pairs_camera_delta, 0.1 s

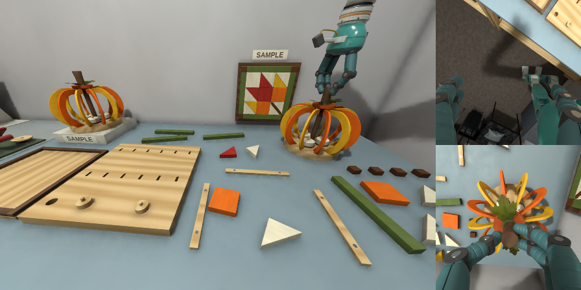R 325 -163 422, 1 88 47, -6 -47 88, 14, tips 0 -16 144, 12 15 146, -12 15 146. L -417 -34 -106, 0 88 48, 90 -21 38, 126, tips 0 75 145, 12 -74 147, -12 -74 147. Base. Head -25 29. Camera 236, 0 -88 -48

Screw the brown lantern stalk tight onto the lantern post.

R: position x=+0 y=+2 z=+1 rotation rx=+0.0 ry=+19.5 rz=+10.3 grip=-14 thumb thumb_x=+0 thumb_y=+16 thumb_z=-7 index index_x=+0 index_y=-11 index_z=-4 middle middle_x=+0 middle_y=-11 middle_z=-4 | L: position x=+0 y=+0 z=+1
